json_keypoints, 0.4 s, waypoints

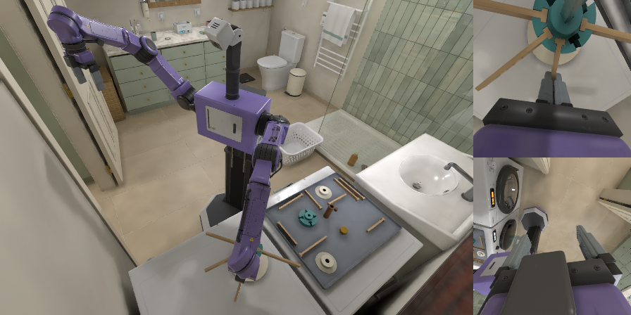R 431 -414 581, 0 0 -100, 0 -100 0, 94. L 608 370 140, -20 -3 -98, -17 99 0, 7. Base. Camera 904 461 1022, -64 -31 -70, -48 88 4
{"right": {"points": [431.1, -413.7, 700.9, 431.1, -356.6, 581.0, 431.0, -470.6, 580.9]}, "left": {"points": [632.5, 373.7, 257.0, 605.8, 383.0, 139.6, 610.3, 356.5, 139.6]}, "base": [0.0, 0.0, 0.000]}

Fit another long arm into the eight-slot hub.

{"right": {"points": [431.0, -413.7, 701.0, 430.9, -356.5, 581.1, 430.9, -470.5, 580.9]}, "left": {"points": [632.5, 373.8, 257.0, 604.7, 390.6, 139.5, 611.6, 349.2, 139.5]}}
